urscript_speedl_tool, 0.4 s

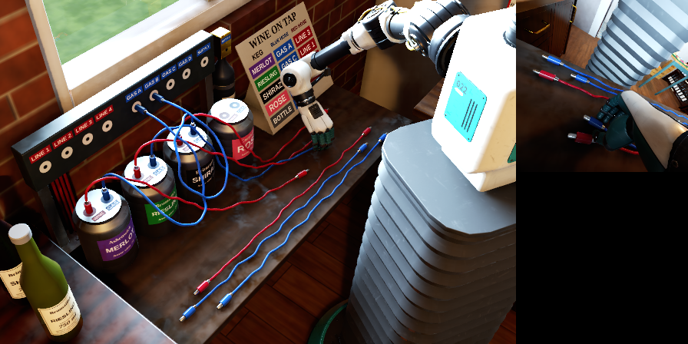R 203 1166 1261, 8 100 5, 58 0 -82, 22, tips 15 29 124, 21 65 125, 4 66 125, -12 66 121, -28 68 109. Base. Camera 1187, 1 72 69, 100 -1 0

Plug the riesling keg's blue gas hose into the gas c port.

speedl(in_tool([-0.003, 0.009, 0.021, 0.00, 0.00, 0.00]), a=5)
rq_move(195)
set_thumb([0.000, 0.000, 0.000])
set_index([0.000, 0.000, 0.000])
set_middle([0.000, 0.000, 0.000])
set_ring([0.000, 0.000, 0.000])
set_little([0.000, 0.000, 0.000])
set_base([0.000, 0.000, 0.000])
